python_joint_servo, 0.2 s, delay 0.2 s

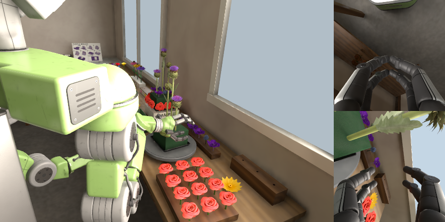R joints -20 -12 48 83 -36 -88 89, 620 -223 1053, 73 -63 -27, 9 -30 95, 62, tips 19 -39 146, 18 39 147, -18 39 147, -18 -39 147. L joints -15 -21 54 53 36 -91 -53, 466 56 704, 13 -19 -97, 6 98 -19, 0, tips 18 7 146, 18 -6 146, -18 -6 146, -18 7 146. Torso joints 696. Base. Camera -257 -477 1530, 85 35 -40, 40 -92 4
right.servo_j([-0.357, -0.206, 0.842, 1.443, -0.624, -1.535, 1.548])
right.gripper.move(0.062)
right.move_thumb(0.019, -0.039, 0.146)
right.move_index(0.018, 0.039, 0.147)
right.move_middle(-0.018, 0.039, 0.147)
right.move_ring(-0.018, -0.039, 0.147)
left.servo_j([-0.258, -0.367, 0.950, 0.921, 0.629, -1.585, -0.917])
left.gripper.move(0.000)
left.move_thumb(0.018, 0.007, 0.146)
left.move_index(0.018, -0.006, 0.146)
left.move_middle(-0.018, -0.006, 0.146)
left.move_ring(-0.018, 0.007, 0.146)
torso.move(0.696)
base.move(0.000, 0.000, 0.000)

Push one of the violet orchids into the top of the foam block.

right.servo_j([-0.062, -0.177, 0.794, 1.319, -0.413, -1.110, 1.046])
left.move_thumb(0.018, 0.005, 0.145)
left.move_index(0.018, -0.003, 0.145)
left.move_middle(-0.018, -0.003, 0.144)
left.move_ring(-0.018, 0.003, 0.144)
